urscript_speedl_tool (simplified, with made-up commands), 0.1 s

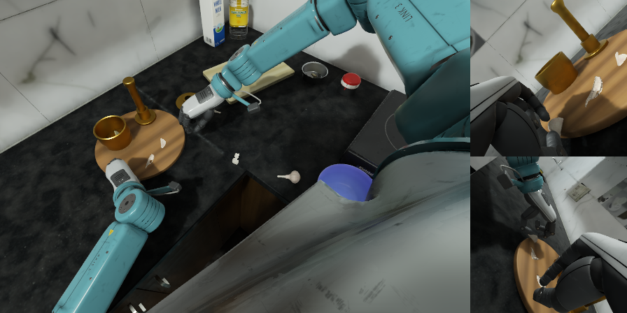R -115 495 410, -28 96 2, -88 -25 -41, 0, tips 15 36 124, 16 58 126, 6 44 74. L -294 561 289, -30 90 31, 63 43 -65, 9, tips 18 -30 106, 17 -64 108, 6 -43 74. Base. Head -37 57. Camera 583, 0 84 54, 100 0 0

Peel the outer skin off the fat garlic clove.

right: speedl(in_tool([0.000, 0.000, 0.000, 0.00, 0.00, 0.00]), a=5)
right: rq_move(255)
right: set_thumb([0.000, 0.000, 0.000])
right: set_index([0.000, 0.000, 0.000])
right: set_middle([0.000, 0.000, 0.000])
left: speedl(in_tool([0.002, 0.005, 0.010, 0.00, 0.00, 0.00]), a=5)
left: rq_move(231)
left: set_thumb([0.000, 0.000, 0.000])
left: set_index([0.000, 0.000, 0.000])
left: set_middle([0.000, 0.000, 0.000])
set_base([0.000, 0.000, 0.00])
set_head([0.00, 0.00])
